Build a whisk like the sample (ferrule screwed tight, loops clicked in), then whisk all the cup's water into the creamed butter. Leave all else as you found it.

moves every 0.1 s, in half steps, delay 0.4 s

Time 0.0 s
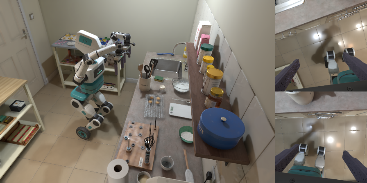C538 R465740634500600500465500406128e398701617 L480750712500600500465500406128e441706772

hold
R500496500 L500496500
R500488500e500488500 L500488500e500488500
R500478500e500474500 L500478500e500474500
R500466500e500464500 L500466500e500464502
R500456500e502460502 L500456500e500460500
R500448500e505460503 L500448500e499456496
R500452500e502460502 L500454500e500458498
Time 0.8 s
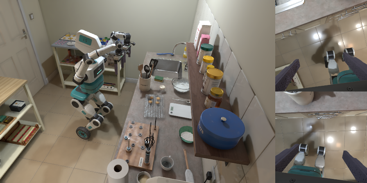C538 R465738634500600500465500406128e398700617 L480748712500600500465500406128e441705772

R500456500e500460502 L500456500e500458500
R500458500e500460500 L500458500e500460500
R500462500e500460498 L500462500e500460500
R500462500e500460498 L500462500e500460500
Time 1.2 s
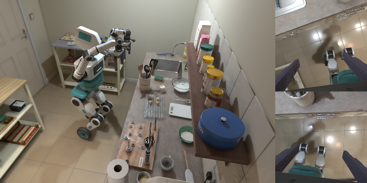C538 R465728634500600500465500406128e398692617 L480738712500600500465500406128e441697771

R500460500e500460500 L500460500e500460500
R500462500e498460500 L500460500e500460500
R500462500e500460500 L500462500e500460500
R500460500e500460500 L500462500e500460500
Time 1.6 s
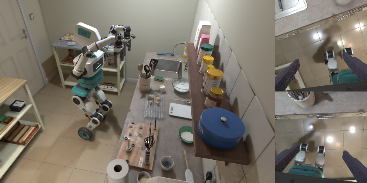C538 R465719634500600500465500406128e399683617 L480729712500600500465500406128e441688771

R500462500e500460500 L500462500e500460500
R500462500e500460500 L500460500e500460500
R500460500e500460500 L500460500e502460500
R500460500e500460500 L500460500e502460500
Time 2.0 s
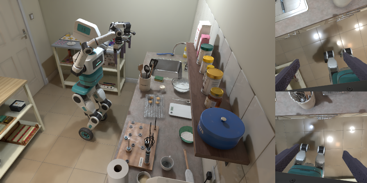C538 R465710634500600500465500406128e399674617 L480720712500600500465500406128e441679771

R500462500e500460500 L500462500e500460500
R500466500e497460496 L500468500e500462502
R500476500e495462495 L500478500e501468506
hold
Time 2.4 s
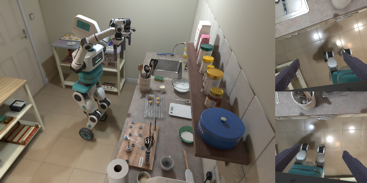C538 R465702634500600500465500406128e399665617 L480711712500600500465500406128e441670771

hold
hold
hold
hold
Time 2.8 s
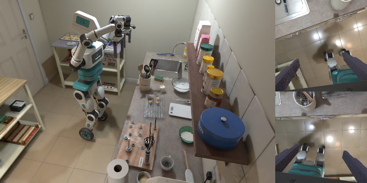C538 R465695634500600500465500406128e398657617 L480705712500600500465500406128e441662772

L500498500 E495501
E475507
E443516
E410526
E385533
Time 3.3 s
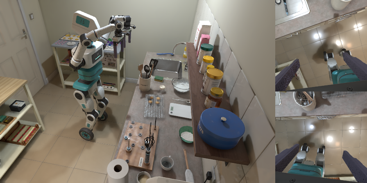C538 R465696634500600500465500406128e398656617 L480706712500600500465500406128e441662772

E375535
E382533
E405527
E440517
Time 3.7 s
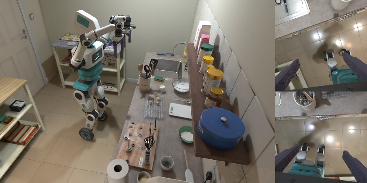C538 R465696634500600500465500406128e398656617 L480705712500600500465500406128e441662772

hold
hold
hold
hold
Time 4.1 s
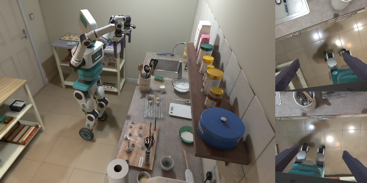C538 R465696634500600500465500406128e398656617 L480705712500600500465500406128e441662772

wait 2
R498500464497516493500e483498469 L494516505500482500500e507510515
R496502429496532488500e464498436 L488534511500466500500e515524530
R492502407497540483500e454504419 L485544511500456500500e518530537
R492506399498544479500e452514412 L484546513500452500500e516532536
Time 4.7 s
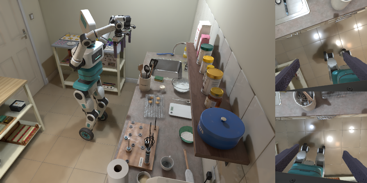C538 R465696634500600500465500406128e398656617 L480705712500600500465500406128e441662772

R494508398499544477500e454526409 L485544514500456500500e513530531
R494508398501544478500e455530417 L488534511500464500500e510526524
R494508398501544478500e457532426 L493520507500478500500e507514515
R494508401502544480500e454530436
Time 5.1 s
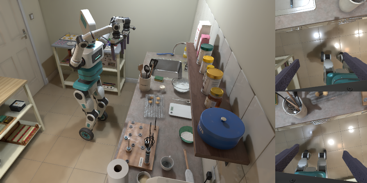C538 R465696621508600497447502415128e392656605 L478712714500600500486500401128e444666777

R493508412504538481500e460532445
R495506428504530483500e468530458
R499502460502518490500e482518477
R499500487
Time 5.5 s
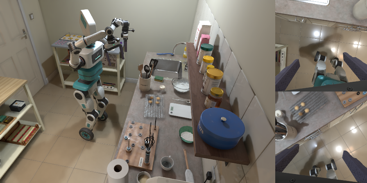C538 R463698599523597492423513438128e381663587 L475719716501600500513500401128e446671783

hold
hold
hold
B501500495
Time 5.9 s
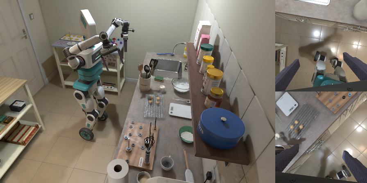C538 R462699583532594489413525457128e374669577 L475719716500600500513500401128e446671783

B504500488
B506500479
L502500497 B509500470
R499500497 B511500461
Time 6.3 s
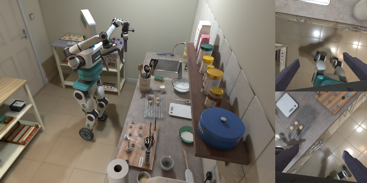C538 R462699583532594488413525457128e374669577 L475719716500600500513500401128e446671783

B513499454
B515499447
L499500497 B517499441
B518499435
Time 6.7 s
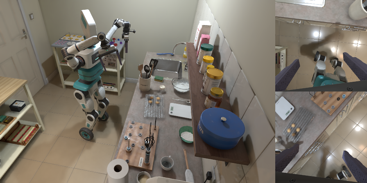C538 R458699577532594486411525462128e369669577 L479719709500600500507500400128e454671777

R498500499 B520499430
B521499426
B522498423
B523498421
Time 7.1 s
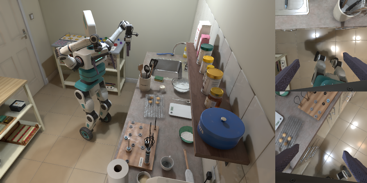C538 R444699562529594482406525477128e357669575 L486719689500600500491500400128e472671760

B523498420
B523498419
B522498420
B522499422
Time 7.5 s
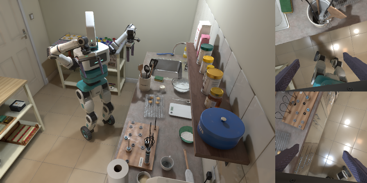C538 R421699545524594476403525499128e339669578 L490719659500600500469500405128e493671731

B521499425
B520499429
B519498433
B518499438
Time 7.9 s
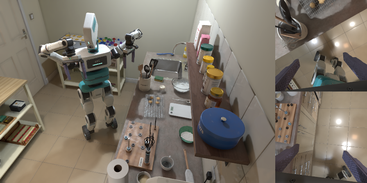C538 R392699532518594470406525523128e321669584 L488719626500600500447500415128e508671696

B516499445
B513499452
R503500501 B511500459
B509500467
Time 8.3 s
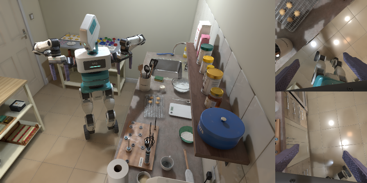C538 R365699528511594467413525543128e307669594 L478719598500600500429500429128e514671661

B507500476
L503500501 B505500484
R503500501 L502500504
B504500500
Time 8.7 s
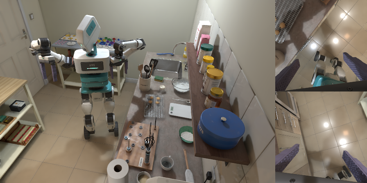C538 R346699528506594466421525556128e298669602 L468719580500600500419500441128e513671637

B512500505
B523500509
L501502493 B534500513
B543501516
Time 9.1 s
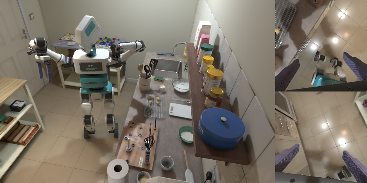C538 R339699528504594466424525560128e296669605 L464719574500600500416500445128e512671629

B551501519
R501500497 B557501521
B562501523
R501502497 B565501524
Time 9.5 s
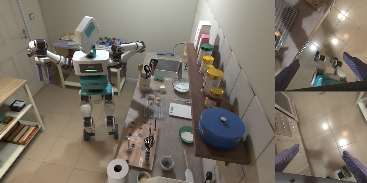C538 R344699518504594466422525558128e298669594 L467719568500600499418500443128e514671623

B566502525
B566502525
B564501524
B561501523
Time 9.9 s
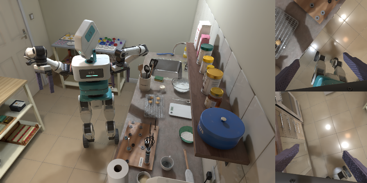C538 R356699491507594466419525553128e306669563 L476719548500600499422500438128e519671606

B556501521
B549501519
R499498503 B541501516
B532501513
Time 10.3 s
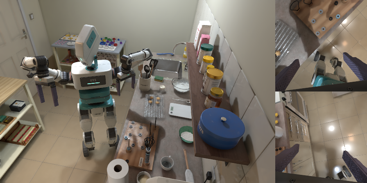C538 R373699459509594467415524546128e317669527 L488719525500600500427500432128e526671587

L499498502500500500500 B523500509
B512500504
hold
B500500500
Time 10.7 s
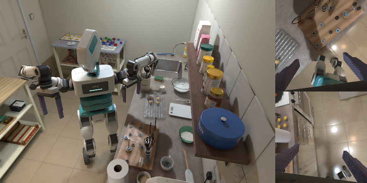C538 R387699435511594468412524541128e327669501 L499719508500600500431500428128e533671572

B502500501
B503500501
B504500502
B506500502
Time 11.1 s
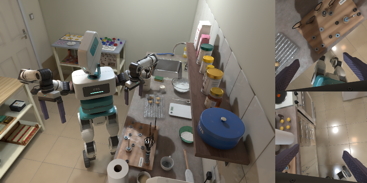C538 R391699428511594468412524540128e331669493 L502719503500600500432500427128e535671568

B507500502
B507500502
B507500503
B508500503
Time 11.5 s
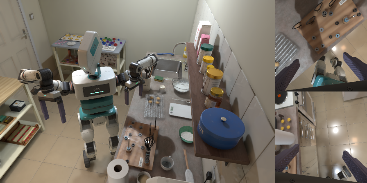C538 R392699428512594468411525539128e331669492 L502719503500600500432500427128e535671568

B509500504
B509500504
B510500504
B510500503
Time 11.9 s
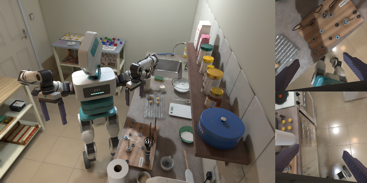C538 R394699425512594468411525539128e333669488 L504719501500600500433500426128e536671566

B510500504
B510500504
B511500504
B511500504
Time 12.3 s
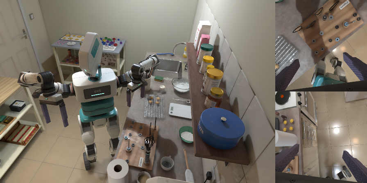C538 R397699421512594468411525538128e335669483 L506719498500600500434500425128e537671563

B510500504
B510500504
B510500503
B509500503
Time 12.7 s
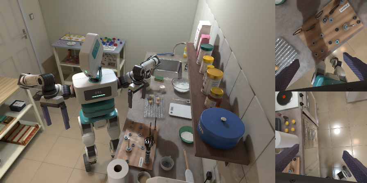C538 R400699416513594468410525537128e338669478 L508719495500600500434500425128e539671560

B509500503
B508500504
B507500503
B507500502
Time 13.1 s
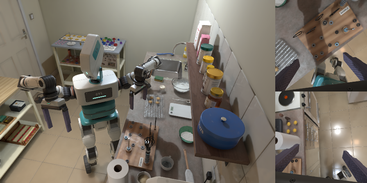C538 R403699412513594468410525536128e340669473 L511719491500600500435500424128e541671557

B506500502
B505500502
B504500502
B503500501
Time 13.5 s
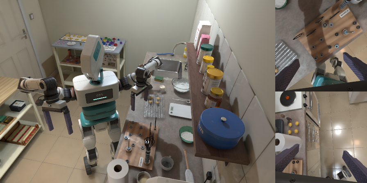C538 R406699408513594468410524535128e342669469 L513719489500600500436500423128e542671555

hold
B501500500
hold
hold
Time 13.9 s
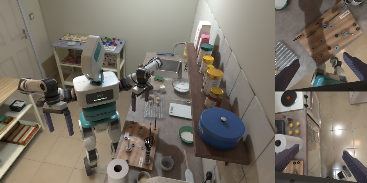C538 R408699406513594468409525534128e344669466 L514719487500600500437500423128e543671554

B501500501
hold
B502500501
B503500501
B504500501
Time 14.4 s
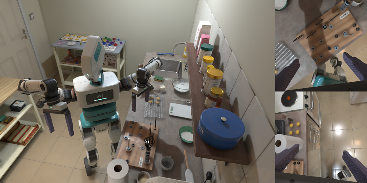C538 R408699405513594468409525534128e344669466 L514719487500600500437500423128e543671553

B503500501
B503500501
B504500502
B505500502
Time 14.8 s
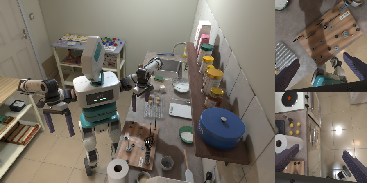C538 R409699405514594468409525534128e344669465 L514719486500600500437500422128e543671553

B505500502
B505500502
B505500502
B505500501
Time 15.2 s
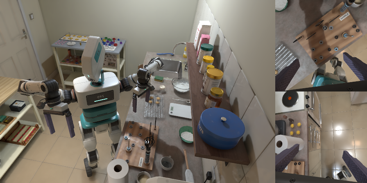C538 R410699403514594468409525534128e345669463 L515719485500600500437500422128e544671552

B505500502
B499500500
B493502496
B488502495
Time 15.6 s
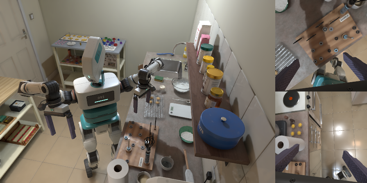C538 R412699401514594469409525533128e347669460 L517719484500600500438500422128e545671551

hold
hold
hold
hold
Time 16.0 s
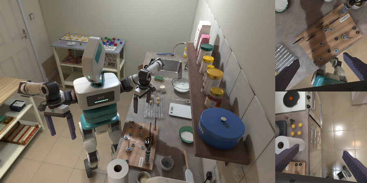C538 R412699401514594469409524533128e347669461 L516719484500600500438500422128e545671551

hold
hold
hold
hold
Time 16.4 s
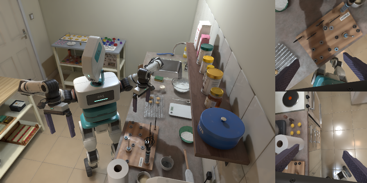C538 R411699403514594469409525534128e346669463 L516719485500600500437500422128e544671552

hold
hold
hold
hold
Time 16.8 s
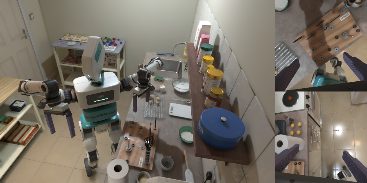C538 R410699403514594469409525533128e346669463 L516719486500600500437500422128e544671552

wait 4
B497500499
B495500498
B494500498
B500500500
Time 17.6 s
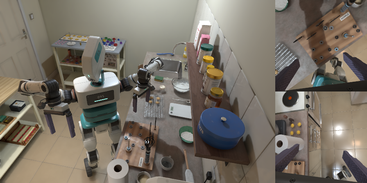C538 R410699403514594469409525533128e346669463 L516719486500600500437500422128e544671552

E510503
E534509
E566518
E599527
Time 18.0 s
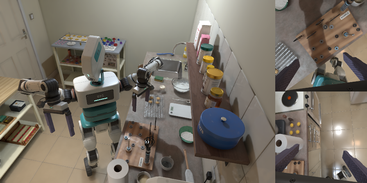C538 R409699406514594468409525534128e345669465 L514719487500600500437500422128e543671553

E622533
E632536
E627534
E606529
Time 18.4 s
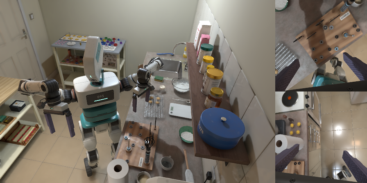C538 R410699404514594469409525534128e345669464 L515719486500600500437500422128e544671553

E573520
hold
hold
hold
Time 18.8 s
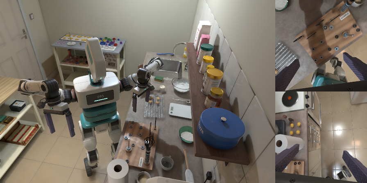C538 R410699404514594468409525534128e345669464 L515719486500600500437500422128e544671553

hold
hold
hold
hold
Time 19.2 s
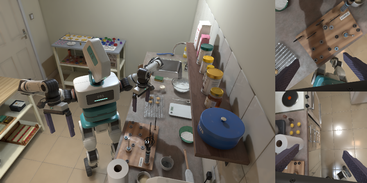C538 R410699404514594468409525534128e345669464 L515719486500600500437500422128e544671553

B500500496
B499500485
B497500470
R497500500 B495500455
R494500501 L496500499 B494500443
B493500435
B493501432
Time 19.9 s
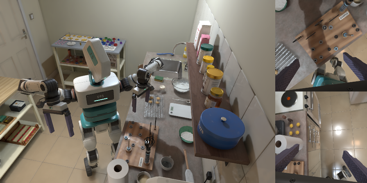C538 R407699405513594468410524535128e343669466 L514719485500600500436500424128e544671551

B493501432
B494501436
B495500445
B496500457
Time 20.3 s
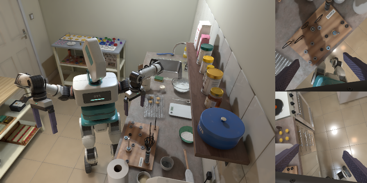C538 R383699412508594467417525550128e330669483 L502719473500600500424500435128e542671534

L503500499 B497500471
B498500487
R504500499 L504500501
hold
